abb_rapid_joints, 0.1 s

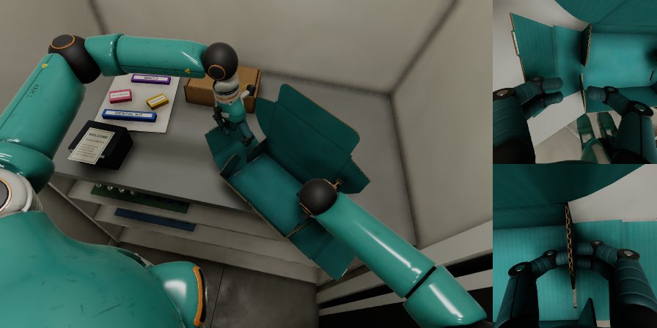R joints 95 49 -88 105 -117 72 -1, 533 -103 15, 42 -3 -91, -9 -100 -1, 0, tips 0 -10 128, 12 6 127, -12 5 132. L joints 89 64 -63 101 -87 85 -40, 502 176 120, 11 -14 -98, -13 -98 12, 31, tips 0 24 128, 12 -24 130, -12 -24 130. Torso joints 470. Base. Camera 156 -113 667, 45 32 -83, 66 -75 7
T_ROB_R: MoveAbsJ [94.6,48.7,-87.5,104.7,-117.3,71.5,-1.3], vmax, fine, tool0;
T_ROB_R: g_MoveTo 0.0;
T_ROB_R: Set_thumb [0.0,-9.8,128.2];
T_ROB_R: Set_index [11.5,5.5,127.5];
T_ROB_R: Set_middle [-11.5,4.9,132.4];
T_ROB_L: MoveAbsJ [88.5,63.8,-62.9,101.4,-86.8,84.8,-39.8], vmax, fine, tool0;
T_ROB_L: g_MoveTo 31.1;
T_ROB_L: Set_thumb [0.0,24.4,128.3];
T_ROB_L: Set_index [11.5,-23.9,129.6];
T_ROB_L: Set_middle [-11.5,-23.6,129.9];
Set_torso [470.1];
Set_base [0.0,0.0,0.0];

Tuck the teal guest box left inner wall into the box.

T_ROB_R: MoveAbsJ [94.4,48.1,-87.3,102.9,-114.9,71.3,-3.3], vmax, fine, tool0;
T_ROB_R: Set_thumb [0.0,5.5,119.0];
T_ROB_R: Set_index [11.5,-12.6,114.0];
T_ROB_R: Set_middle [-11.5,-6.7,124.9];
T_ROB_L: MoveAbsJ [93.2,56.2,-66.5,96.4,-85.8,93.4,-34.3], vmax, fine, tool0;
T_ROB_L: g_MoveTo 29.5;
T_ROB_L: Set_thumb [0.0,23.2,128.6];
T_ROB_L: Set_index [11.5,-22.1,129.2];
T_ROB_L: Set_middle [-11.5,-21.7,129.5];
Set_base [0.1,-0.1,0.0];
